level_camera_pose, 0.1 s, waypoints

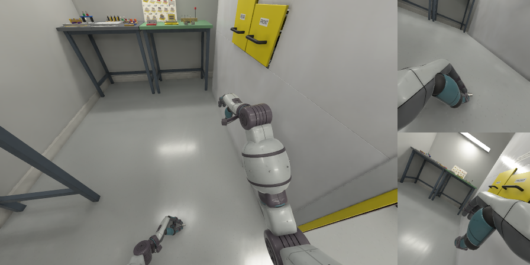R 129 416 566, -13 86 49, -13 -51 85, 67, tips 22 14 153, 30 101 155, 6 102 155. L -121 1040 185, 76 63 13, 16 1 -99, 0, tips 23 -44 153, 25 -67 155, 9 -54 89. Base. Head -7 45. Camera 1057, 0 71 71, 100 0 0
R532604391487586549487449585067t500500500i500500500m500500500 L470760296576563513516501401000t500500500i500500500m500500500 B500500500 E500500

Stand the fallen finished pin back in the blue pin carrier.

L470760296576564513516501401000t501485495i503513495m500500495 E503498
